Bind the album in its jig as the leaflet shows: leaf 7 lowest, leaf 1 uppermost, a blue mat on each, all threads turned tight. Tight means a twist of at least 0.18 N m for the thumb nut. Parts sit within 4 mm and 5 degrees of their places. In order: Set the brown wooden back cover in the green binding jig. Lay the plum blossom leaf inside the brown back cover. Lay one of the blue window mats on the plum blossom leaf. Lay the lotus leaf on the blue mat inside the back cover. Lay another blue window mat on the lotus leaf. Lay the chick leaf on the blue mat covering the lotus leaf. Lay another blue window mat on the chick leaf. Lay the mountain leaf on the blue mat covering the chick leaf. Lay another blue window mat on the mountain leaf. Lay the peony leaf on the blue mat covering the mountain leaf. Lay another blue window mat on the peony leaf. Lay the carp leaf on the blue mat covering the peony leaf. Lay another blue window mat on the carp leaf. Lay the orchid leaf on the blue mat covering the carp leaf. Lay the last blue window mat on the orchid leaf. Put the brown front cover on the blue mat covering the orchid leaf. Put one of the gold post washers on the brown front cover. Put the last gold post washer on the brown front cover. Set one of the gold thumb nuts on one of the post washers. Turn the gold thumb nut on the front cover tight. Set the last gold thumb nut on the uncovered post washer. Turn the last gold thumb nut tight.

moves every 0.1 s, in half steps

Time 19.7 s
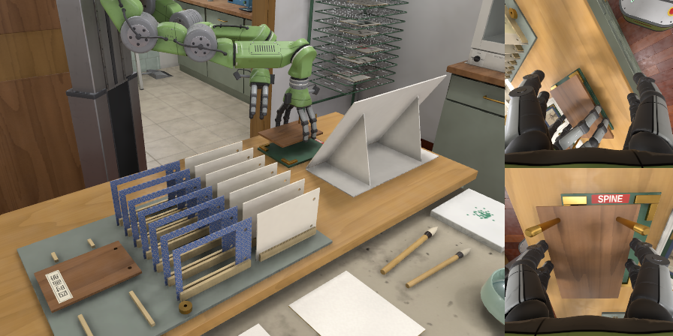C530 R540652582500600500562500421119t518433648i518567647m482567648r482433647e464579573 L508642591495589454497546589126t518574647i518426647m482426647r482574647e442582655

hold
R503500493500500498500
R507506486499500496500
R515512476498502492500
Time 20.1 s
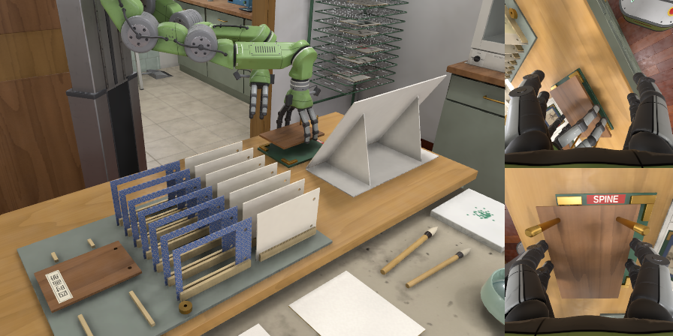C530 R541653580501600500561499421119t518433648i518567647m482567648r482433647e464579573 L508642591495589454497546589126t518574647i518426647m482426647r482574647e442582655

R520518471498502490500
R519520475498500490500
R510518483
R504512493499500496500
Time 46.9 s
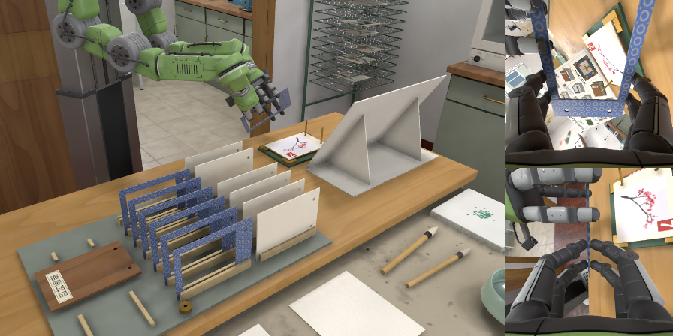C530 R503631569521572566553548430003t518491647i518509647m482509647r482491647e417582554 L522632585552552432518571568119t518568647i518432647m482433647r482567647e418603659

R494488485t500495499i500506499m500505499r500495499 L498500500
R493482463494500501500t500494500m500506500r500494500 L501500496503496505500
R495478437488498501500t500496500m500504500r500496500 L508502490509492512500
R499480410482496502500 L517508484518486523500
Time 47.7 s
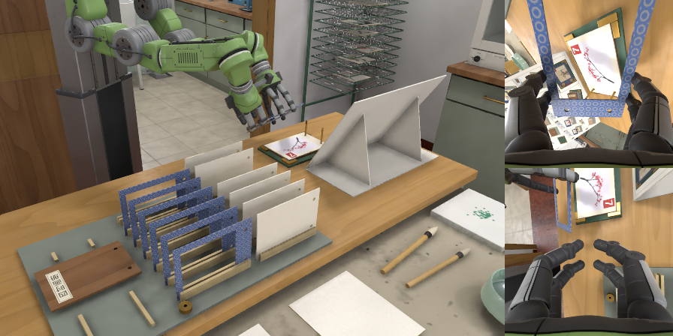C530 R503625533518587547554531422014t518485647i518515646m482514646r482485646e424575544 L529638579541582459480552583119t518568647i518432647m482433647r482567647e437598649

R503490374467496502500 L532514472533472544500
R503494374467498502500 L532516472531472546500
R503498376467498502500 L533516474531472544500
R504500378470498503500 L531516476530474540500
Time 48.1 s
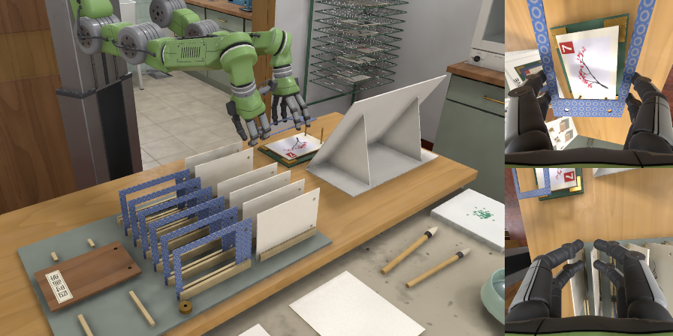C530 R504625506516595527556514418014t518485647i518515646m482514646r482485646e431571535 L536642574518597486451521585119t518568647i518432647m482433647r482567647e460586631

R504502380470498503500 L527514477527476537500
R504502380469496501500 L521510483521482528500
R504502378467496502500 L514502490512488518500
R503502376467498502500 L505498497506494509500
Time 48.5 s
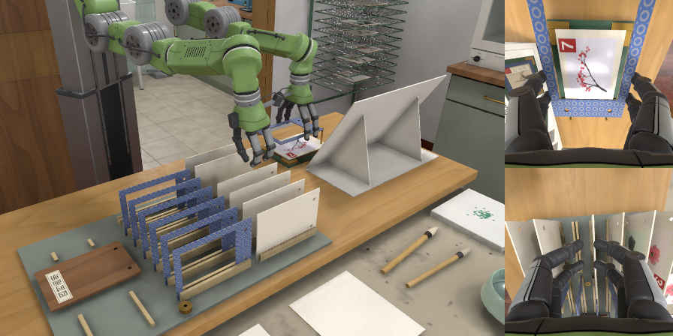C530 R506626479513599508558499418014t518485647i518515646m482514646r482485646e436568525 L540645570500600500439500580119t518568647i518432647m482433647r482567647e477572617

R504502378467498502500
R503502384469496499500
R505502392469496501500 L497498505
R503504417475498500500
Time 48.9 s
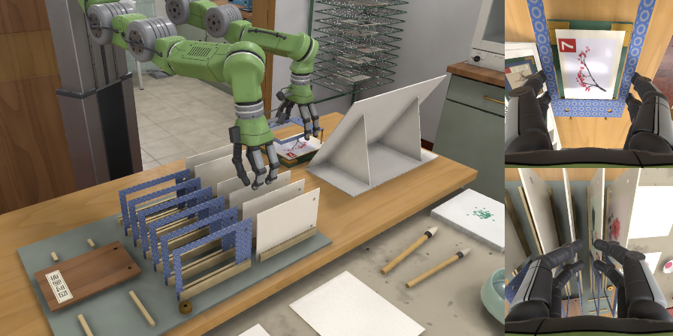C530 R506627454512599489559484421014t518485647i518515646m482515646r482485646e442564515 L539644570500600501439499579119t518568647i518432647m482433647r482567647e478571617

R504502446484498500500
R500502475
R501496494496500499500
R497498505
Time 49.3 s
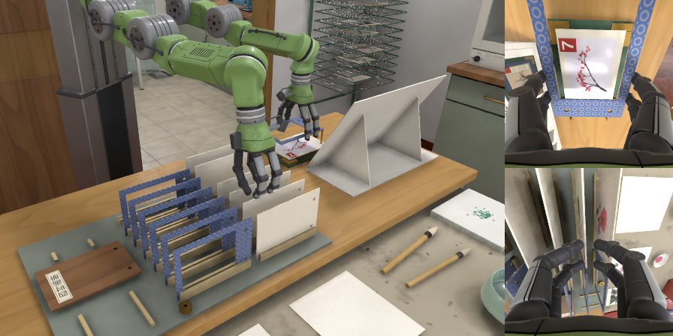C530 R507627449512598485560480422014t518485647i518515646m482515646r482485646e443561512 L540645570500600501439499579119t518568647i518432647m482433647r482567647e478571617

hold
hold
hold
hold
hold
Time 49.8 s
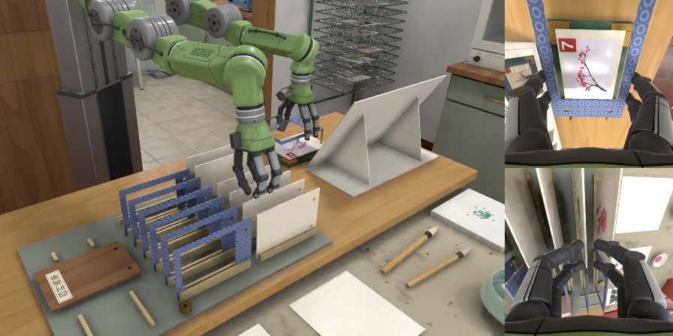C530 R507627449512598484560480422014t518485647i518515646m482515646r482485646e443562513 L540645570500600501439499579119t518568647i518432647m482433647r482567647e478571617

R497496507
hold
hold
hold
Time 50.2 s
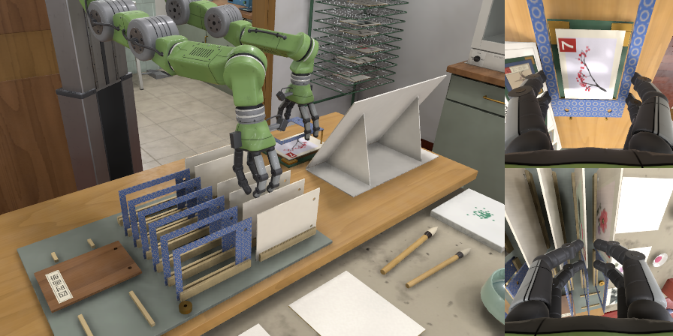C530 R507627449512598484560480422014t518485647i518515646m482515646r482485646e443562513 L540644570500600501439499579119t518568647i518432647m482433647r482567647e478571617

hold
R497506505498500500500 L506498509498500500500
R497516503 L514500517
R497524505 L527500527
R497524503t500503500i500498500m500498500r500502500 L532500531498500500500
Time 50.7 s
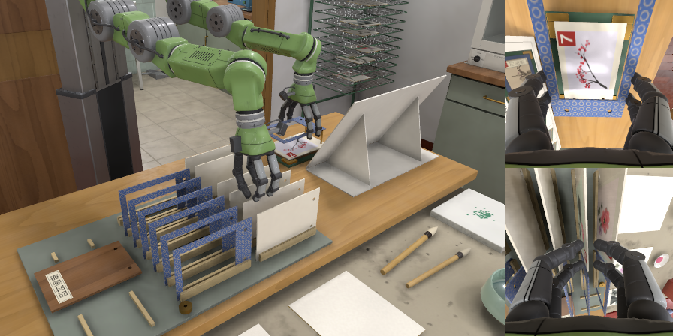C530 R507630449512598484560480422014t518485647i518515646m482515646r482485646e443563513 L543645573500600500439500579119t518568647i518432647m482433647r482567647e480571618

R497520505t500505500i500496500m500496500r500504500 L527504527
R497510503t500505500i500496500r500504500 L514510517
Rt500505500i500496500m500496500r500505500 L504518509500500500500
Rt500505500i500496500m500496500r500505500 L499526504
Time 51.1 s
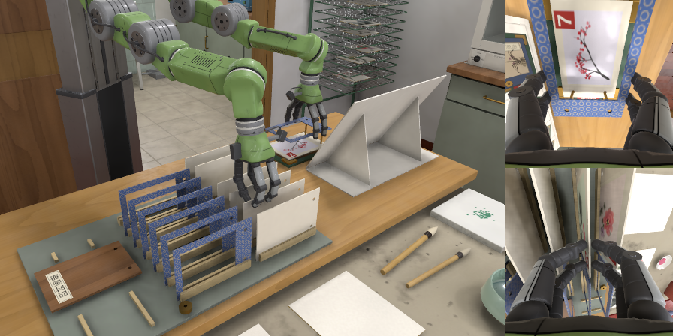C530 R507634449512598484560480423004t518491647i518511646m482511646r482489646e443564513 L547647576499600499439500579119t518568647i518432647m482433647r482567647e483570619

R497498505t500505500i500496500m500496500r500505500 L497536505
R497498505t500500499i500495500m500501500r500505500 L499542502
R497492505t500504498i500495498m500495498r500505498 L497546503
R499484504t500511495i500486493m500485493r500513493 L499540502
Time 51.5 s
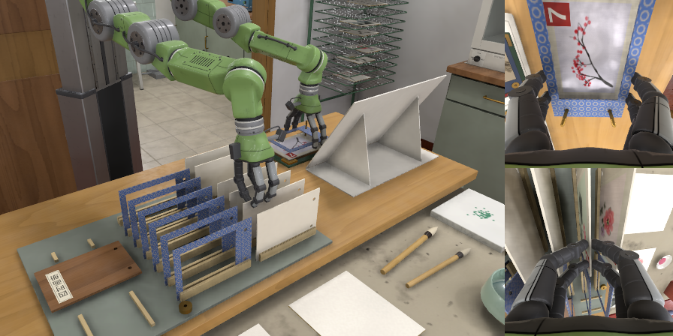C530 R506633449512598483560480423001t518493647i518509647m482510647r482493647e443564513 L547656576499600500439500579119t518568647i518432647m482433647r482567647e485572618

R500466508500500498500t500517492i500478488m500477488r500521488 L497528503
R504446516501500498500t500517491i500477486m500476487r500522487 L497514503t500487503i500522504m500522504r500478504
R511422528505500497500i500477487r500521488e506484507 Lt500495501i500507502m500507502r500492502e503498497
R518408541507500496500 L495508505t500500501i500499500m500499500r500500501
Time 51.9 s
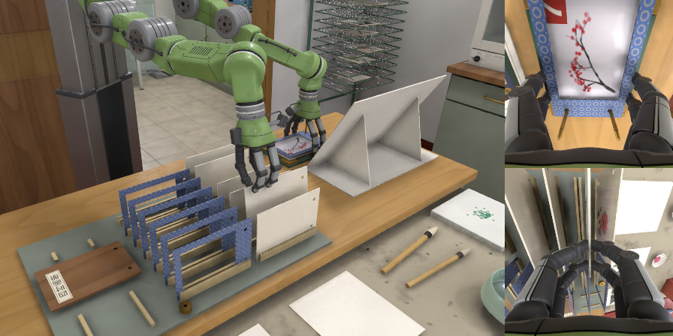C530 R508623452514598485559480422000t518495646i518508646m482507646r482494646e442563514 L547659576499600500439500579120t518568647i518432647m482432647r482568647e486572617

R523404552512500497500m500478488 Lt500501500i500499500m500499500r500501500
R524406558514500497500 L497502505t500501500i500499500m500499500r500501500
R522410565514500497500 L497490503t500501500i500498500m500498500r500501500
R515422572516502496500 L495482503498502499500t500502501i500498501m500498501r500501501e489510507
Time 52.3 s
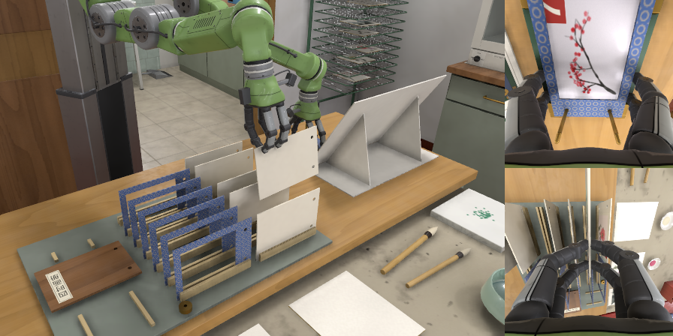C530 R513605463516598493559484421000t518495646i518508646m482507645r482494646e444556517 L547660577499600500439500579125t518571647i518429647m482429647r482571647e486572617

R508440576518502498500 L485470508494506491500e461544526
R502458578518502498500 L475464516490508484500t500502500m500499500r500501500
R497474583520502497500 L466460520484514477500t500501499i500499499
R495488590520502499500 L458456524479520470500t500501499i500499499m500499499r500502499
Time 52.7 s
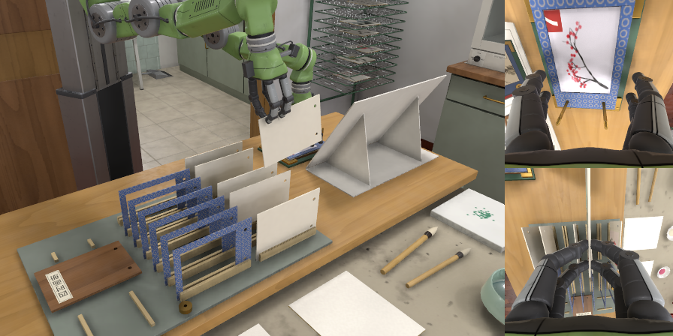C530 R514595478518598504557493418000t518495646i518508646m482507645r482494646e442550523 L544653578509599492445511583126t518573647i518428648m482428647r482572647e473584625

R494496596522502499500e494514526 L451452528475524463500
R493510609526502498500 L444450532471526457500
R491522617529502499500 L438446533468528452500i500499500m500499500
R488536624529502499500 L437442536468530450500
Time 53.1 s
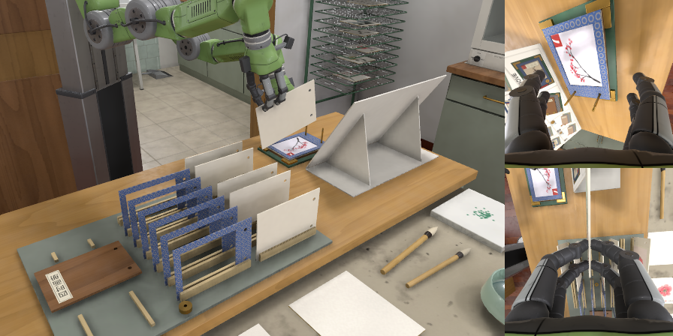C530 R513597500520596520556506417000t518495646i518508646m482507645r482494646e438554530 L533643583534589469468541585126t518574647i518426647m482426647r482573647e447598643

R484548623529502499500 L437444536468532450500
R482558622529502499500 L440446533468530450500
R481562620529502501500 L446450531468528452500
R483564617529502501500 L458458524475522463500
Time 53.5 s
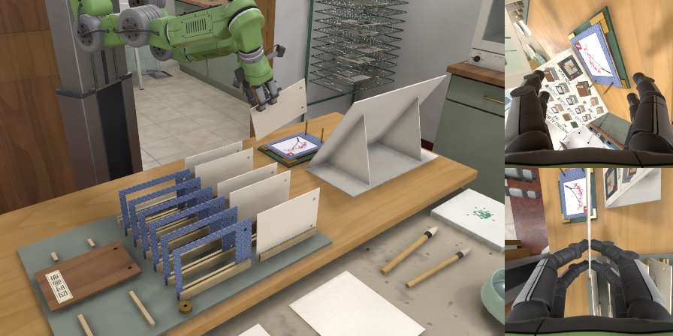C530 R509608526520590538555522419000t518495646i518508646m482507645r482494646e430562540 L521631589551564443505564576126t518574647i518426647m482426647r482574647e420602658

R483564617529502499500 L473472517484514475500
R481566618529502499500e462550540 L488486509491506488500
R480566616529502499500e464552537 L497496503497502495500e492506502
R479564612529502499500
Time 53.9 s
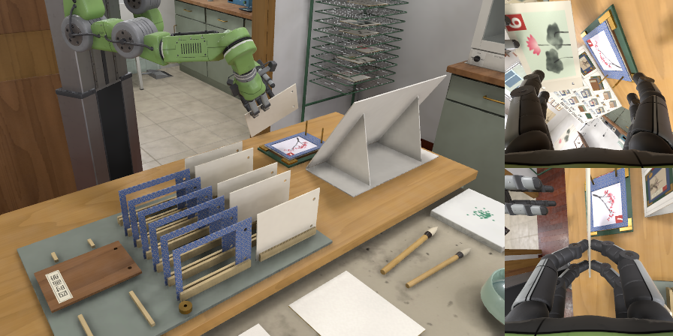C530 R506621551521581554553537424000t518495646i518508646m482507645r482494646e423572549 L518627591554553435517569571126t518574647i518426647m482426647r482574647e413603661

R482556605525502500500 L498498500
R484544582518502500500
R490528554514500499500
R493514524
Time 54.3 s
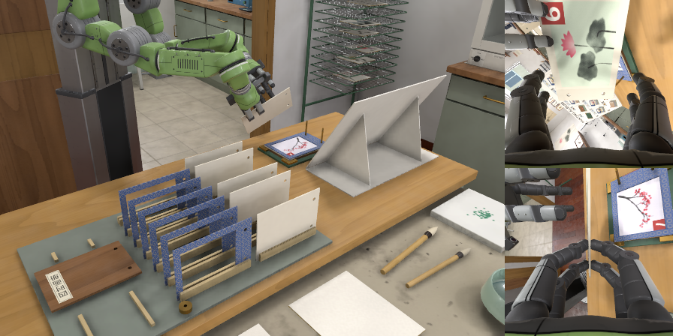C530 R503630568521573565553547429000t518495646i518508646m482507645r482494646e417578554 L518627591554553435518569571126t518574647i518426647m482426647r482574647e413603661

R497504507
hold
R498498500
L498500500
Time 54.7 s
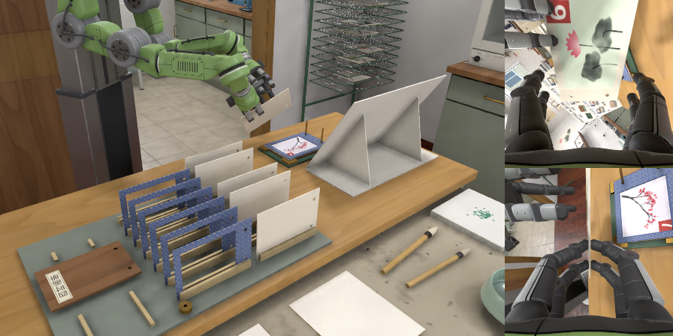C530 R503631569521572566553548430000t518495646i518508646m482507645r482494646e417578554 L518627591554553435517569571126t518574647i518426647m482426647r482574647e413603661

L504510491496502501500
L511520479494502501500
L516524474495502503500
L517524475497502503500
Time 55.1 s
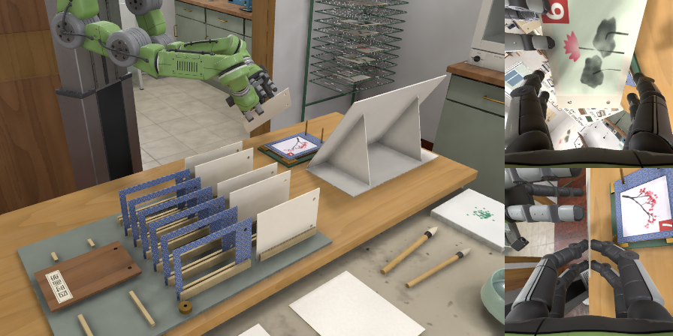C530 R503631569521572566553548430000t518495646i518508646m482507645r482494646e417578554 L520630587553552433517571568126t518574647i518426647m482426647r482574647e416604660

L510516483496502501500
L504506491t500498500i500502500m500502500r500498500
Lt500495500i500505500m500505500r500495500
L498498500
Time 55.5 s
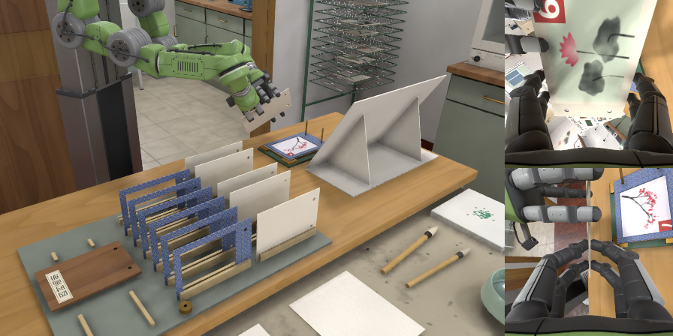C530 R503631569521572566553548430000t518495646i518508646m482507645r482494646e417578554 L522633585552551431518572567126t518571647i518429647m482429647r482571647e419605659

Lt500496500i500504500m500504500r500496500
Lt500499501i500503501m500503501r500496501
Lt500492503i500514504m500515504r500485504
Lt500484504i500525505m500526505r500475505
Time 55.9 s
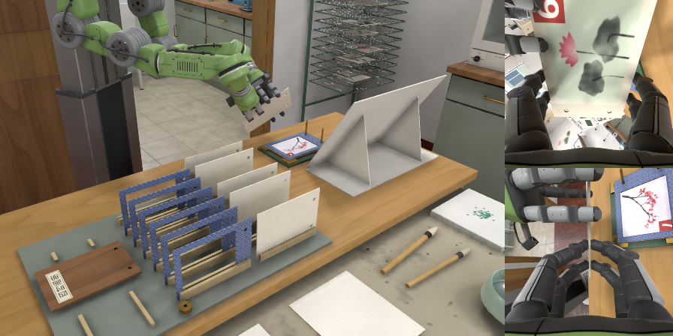C530 R503631569521572566553548430000t518495646i518508646m482507645r482494646e417578554 L522633585552551431518572567121t518569647i518431647m482431647r482568647e419605659

Lt500481503i500529504m500530504r500470504
Rt500513493i500481490m500483491r500517491 Lm500529504
Rt500505498i500493497m500493497r500507497 Lt500482503
R498498499t500499500i500501500m500501500r500499500 Li500528504
R498496499t500499500i500501500m500501500
R498496499t500499500i500501500m500501500r500499500
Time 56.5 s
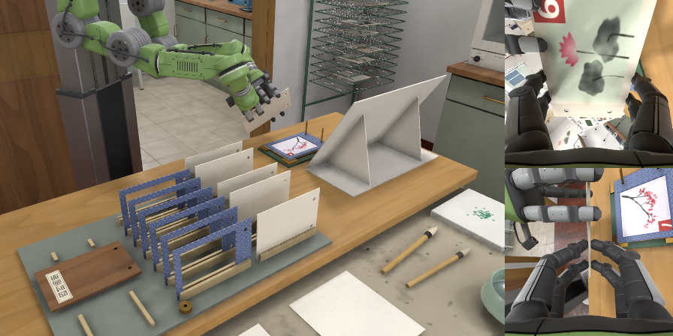C530 R503631569521572566553548430001t518493647i518510646m482509646r482492646e417578554 L522633585552551431518572567119t518568647i518433648m482433647r482567647e419605659

R496492493t500498500i500502500m500502500r500498500
R492488485t500494500i500505500m500505500r500495500
R481482463496500501500t500493500i500505500m500506500r500494500 L501500498503498505500
R469480439490498502500i500503500m500504500e495492487 L504502493509494510500
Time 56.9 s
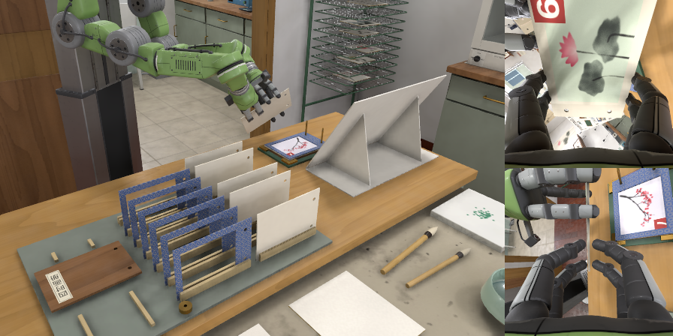C530 R501629565521573565553548430011t518487647i518514646m482514646r482488646e416577553 L522633585551552432516572568119t518568647i518433648m482433647r482567647e419605658

R456482412482496504500m500501500e494500483 L513506485517488521500
R446488394477494507500e493502479 L522512478524480531500e566490468
R437492383475494506500e489502480 L528514473528474539500e550498476
R431494383473494506500e493504487 L532516472533472544500e598478436
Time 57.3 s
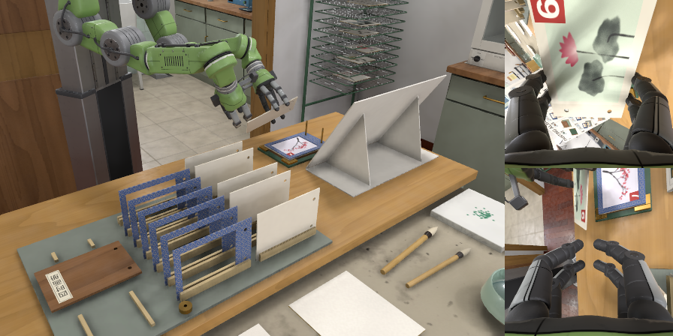C530 R491626544517582555554539425014t518485647i518515646m482515646r482486646e414577549 L526636581547571447494562578119t518568647i518433648m482433647r482567647e431603653

R427494384470494505500m500500501e482492484 L534514471533472546500e569480453
R426494386470496505500 L534514471533472546500
R422494389472496505500 L532518472534474547500
R422494389472496503500 L534510471533474546500
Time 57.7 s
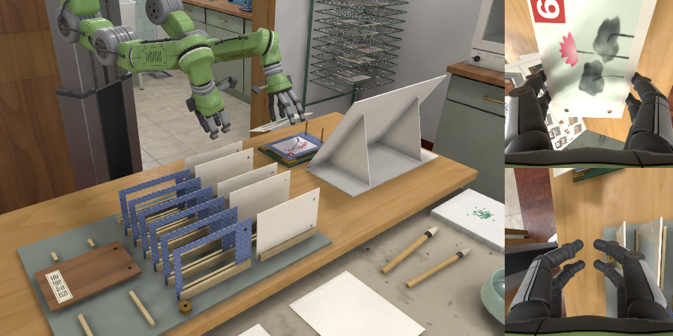C530 R476625520514592538555525420014t518485647i518515646m482515647r482486646e409576546 L533641575528593474461535585119t518568647i518433648m482433647r482567647e454595636

R422496389470496503500e484510483 L531516476531474542500
R422498389470496505500e488518482 L529514477530476538500e605408415
R422500389470496505500 L523510482521482530500
R424500389470496503500 L514502489512488518500
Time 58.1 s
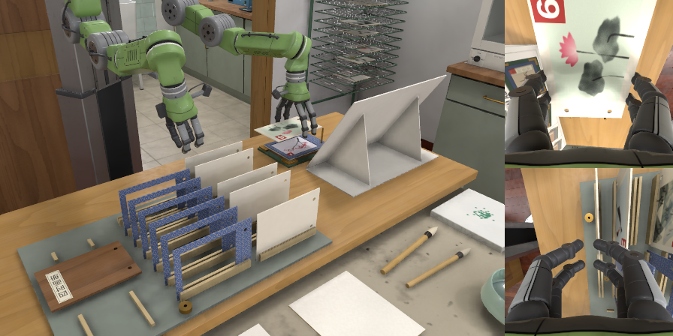C530 R461625495511597519557510418014t518485647i518515646m482515647r482486646e406578543 L539644571504600497442505581119t518568647i518433648m482433647r482567647e475578619

R422504389470496503500 L504502499506494509500
R423502391470496503500 L499496502
R424502395472496503500
R431504401474496502500
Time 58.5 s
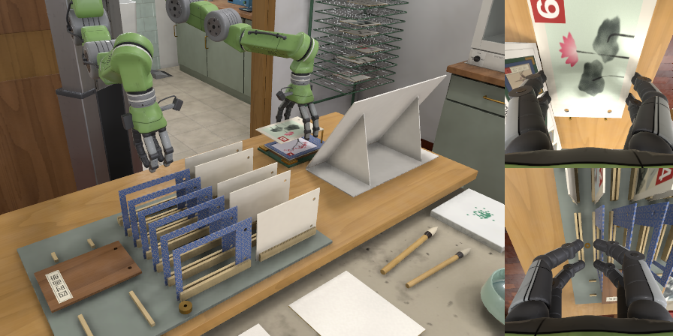C530 R445626472510600501559495420014t518485647i518515646m482515647r482486646e403583537 L539644571500600500439500580119t518568647i518433648m482433647r482567647e478574617

R447504422478498503500
R465502449484500504500
R484498475490500502500
R494498493
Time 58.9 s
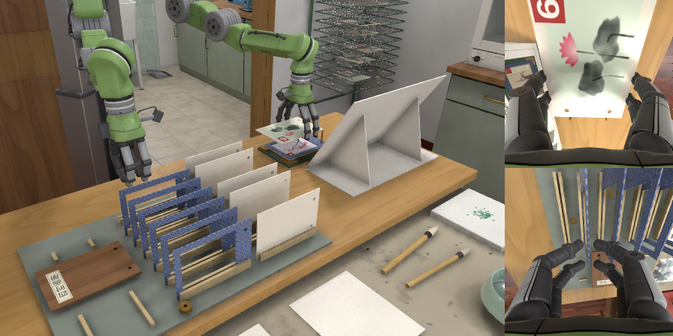C530 R437627459508599490560487421014t518485647i518515646m482515647r482486646e402586534 L540645570500600500439500580119t518568647i518433648m482433647r482567647e478574617

hold
hold
hold
hold
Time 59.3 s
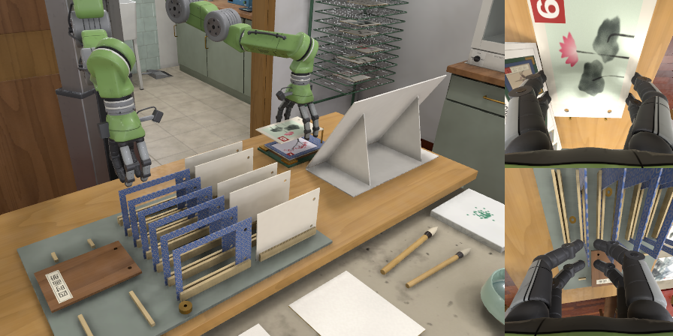C530 R437627459508599489560487421014t518485647i518515646m482515647r482486646e402586534 L539644571500600500439500580119t518568647i518433648m482433647r482567647e478574617

hold
R500498500
hold
hold
hold
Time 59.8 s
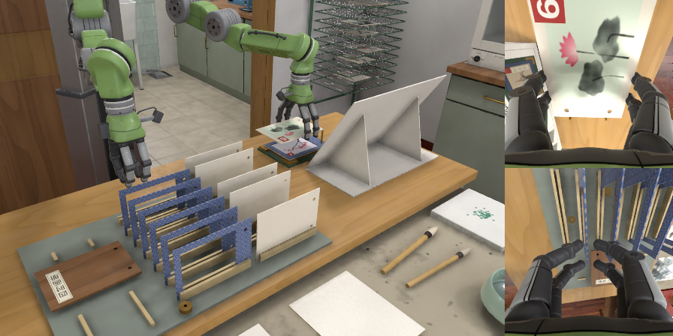C530 R437627459508599489560487421014t518485647i518515646m482515647r482486646e402586534 L540645570500600500439500580119t518568647i518433648m482433647r482567647e478574617

R501504506 L506498509
R502514508 L514500515
R502524508 L526500525
R501526506t500503500i500498500m500497500r500502500 L532502531
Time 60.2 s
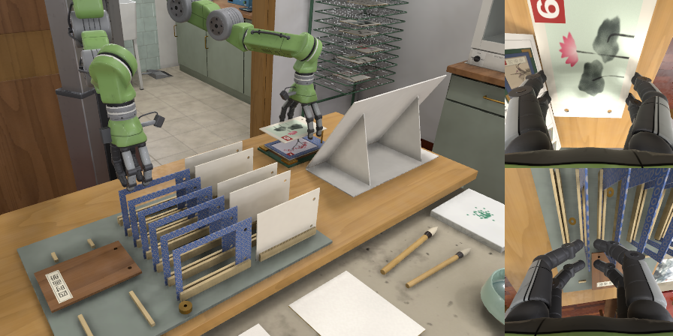C530 R438631459508599490560487421014t518485647i518515646m482515647r482486646e402587535 L544645574500600500439500580119t518568647i518433648m482433647r482567647e480574618

R501520504t500506500i500495500m500494500r500504500 L529502526498498500500
R501512504498498499500 L517510519
Rt500506500i500495500m500494500r500504500 L507516511
R497500503500500500500t500506500i500495500m500494500r500504500 L501524504
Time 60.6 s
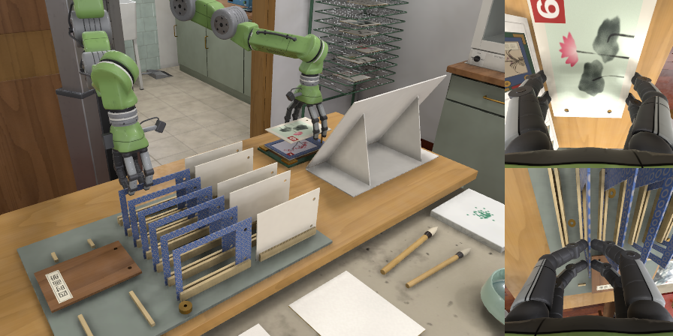C530 R438634460509599489561486422002t518492647i518510647m482509647r482490646e402589536 L547648577499600499439500579119t518568647i518433648m482433647r482567647e483573619

Ri500495500r500504500 L499532502
Rt500500499i500500499m500499499r500504500 L497542503
R499494502t500504499i500497499m500495498r500501500 L499544502
R499488502t500510496i500488495m500486494r500509496 L499540502500500500500
